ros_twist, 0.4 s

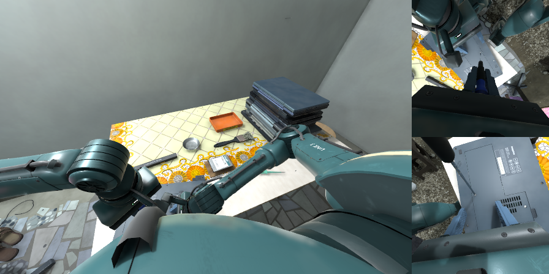R 264 32 39, 15 55 -82, 97 -25 1, 66. L 270 76 189, 1 0 -100, -51 86 0, 17. Base. Head -20 45. Camera 105 -28 573, 67 -24 -71, -34 -94 0

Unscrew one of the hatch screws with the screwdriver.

right_twist: {linear: {x: 0.000, y: 0.000, z: 0.000}, angular: {x: 0.00, y: 0.00, z: 0.00}}
right_gripper: {position: 0.066}
left_twist: {linear: {x: -0.008, y: 0.003, z: 0.000}, angular: {x: 0.00, y: -0.01, z: 2.24}}
left_gripper: {position: 0.000}
cmd_vel: {linear: {x: 0.000, y: 0.000}, angular: {z: 0.000}}
head: {pan: 0.00, tilt: 0.00}
